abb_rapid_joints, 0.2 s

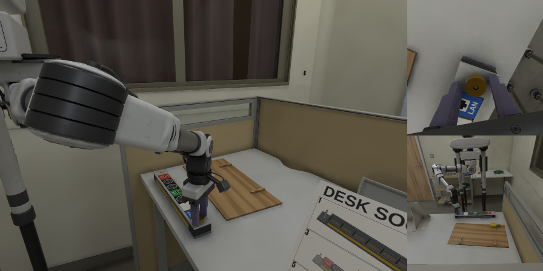R joints 81 98 -115 124 -98 65 100, 585 -152 56, -1 0 -100, -84 -55 0, 39. Torso joints 672. Base. Camera 326 -648 480, 46 84 -29, 87 -49 -1
MoveAbsJ [81.2,97.7,-115.1,124.4,-97.7,65.2,100.0], vmax, fine, tool0;
g_MoveTo 38.7;
Set_torso [672.4];
Set_base [0.0,0.0,0.0];

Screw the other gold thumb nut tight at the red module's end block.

MoveAbsJ [81.1,98.4,-114.1,124.8,-96.7,65.7,99.7], vmax, fine, tool0;
